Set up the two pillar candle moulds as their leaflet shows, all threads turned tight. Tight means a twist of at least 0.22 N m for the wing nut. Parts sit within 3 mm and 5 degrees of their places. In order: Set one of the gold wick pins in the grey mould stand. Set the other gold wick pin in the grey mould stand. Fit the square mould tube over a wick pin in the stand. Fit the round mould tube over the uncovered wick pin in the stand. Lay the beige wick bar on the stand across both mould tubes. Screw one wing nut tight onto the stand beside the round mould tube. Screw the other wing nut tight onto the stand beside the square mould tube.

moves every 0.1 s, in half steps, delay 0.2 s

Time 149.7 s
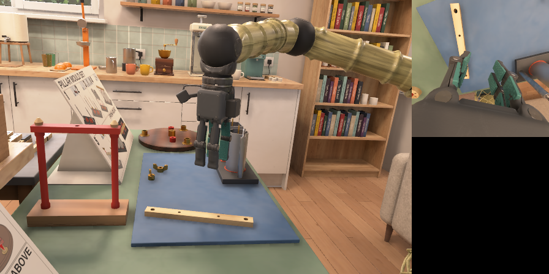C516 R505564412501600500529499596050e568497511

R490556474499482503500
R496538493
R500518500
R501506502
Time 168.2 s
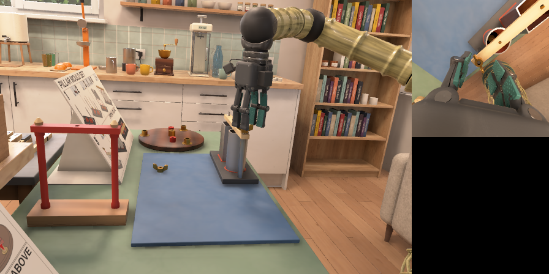C516 R528547455501600500574499567048e591482557

R496500550501478502500
R516498537501478502500
R534498520500480500500e519510530
R550498499500480500500
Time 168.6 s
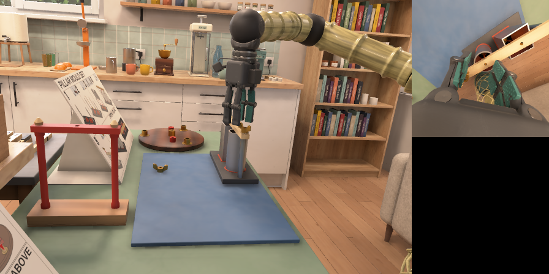C516 R526547466500600500562500578048e596484565

R558500481502478499500
R559500467502478499500
R552500457500478500500
R532500455500478500500
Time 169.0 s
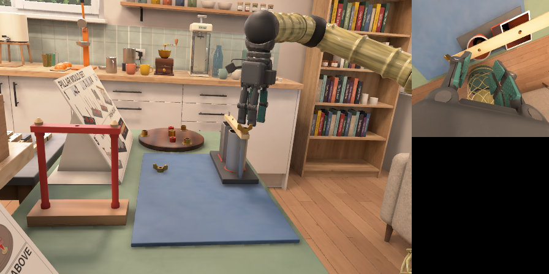C516 R537547463500600500549500587048e598485568

R511500457499478498500
R486500462501478497500
R464500472500478500500
R442500487500478500500
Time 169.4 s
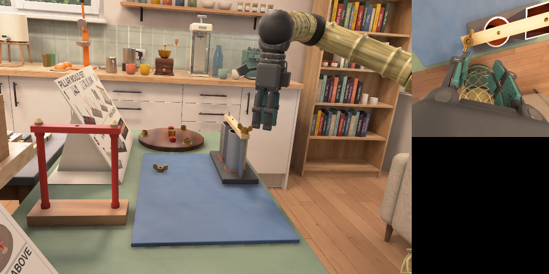C516 R540547455500600500535500594047e594484562

R428500502500478500500
R424502515500480500500e482520485
R430502526498480501500e487522493
R446500535499478503500e496520505
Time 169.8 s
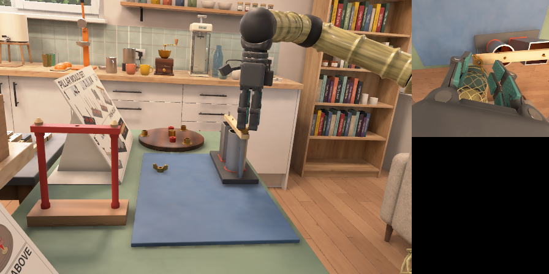C516 R526548454501600500519500598048e589487557

R464498538501478502500e504510511
R491500537501480502500e513508523
R514500538501480502500
R541500532501478502500
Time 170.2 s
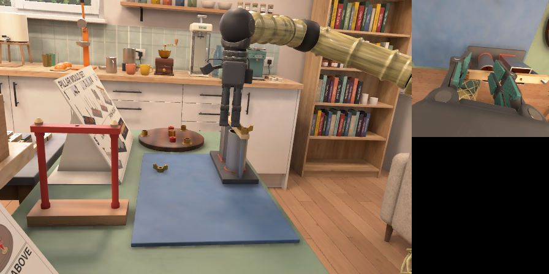C516 R518548462500600500503500600048e589490559

R558500522500478500500
R566500507500478500500
R564498496500478500500
R552498482500478500500
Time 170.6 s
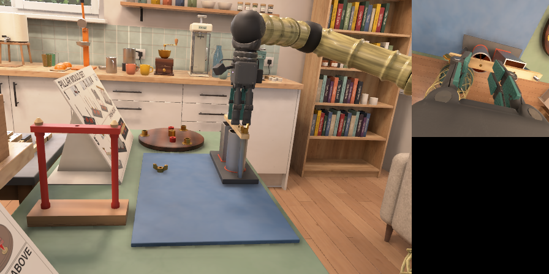C516 R529548467499600500487500599048e596490568

R536500471501480497500
R510502460501480497500
R485500456499478498500
R459500459500478500500
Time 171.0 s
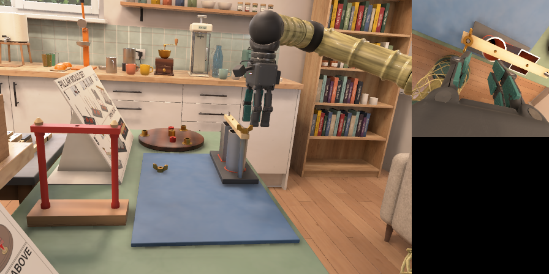C516 R537548462499600500472500596048e595490567

R446500464500478500500
R463500470500478500500
R490500478500480500500
R504500491
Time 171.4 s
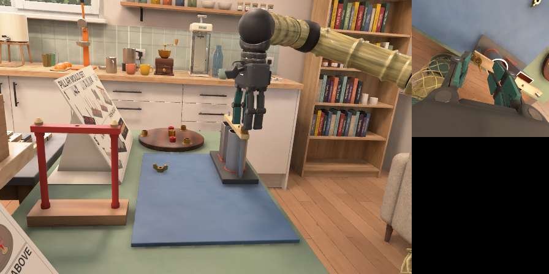C516 R528548454501600500456500590048e589490558

R503500498499496503500
hold
R500500500500500500500
R500498500500500500461
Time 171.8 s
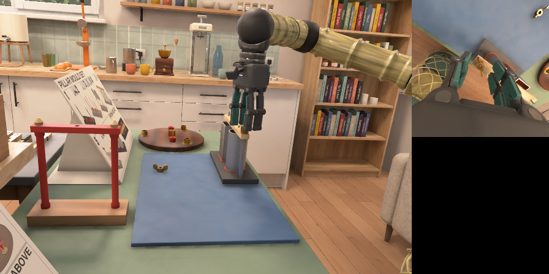C516 R528548453499600500451500587048e588491558

hold
hold
hold
R500500500
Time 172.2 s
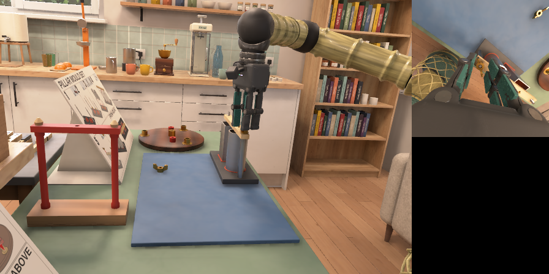C516 R528548453499600500451500587009e588490558

hold
R500500500500506500500
R500500500500536500500e499500498
R500500500500568500500
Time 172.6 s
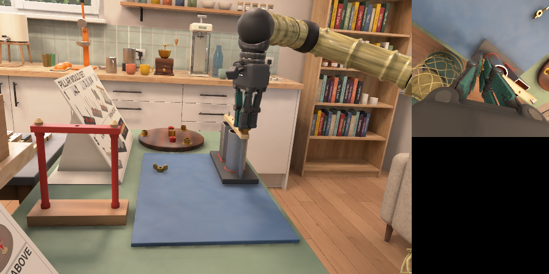C516 R528548453500600500452500588008e588490558

R500502500500584500500
R502500499500586500500
R502500499500586500500
R502500499500586500500
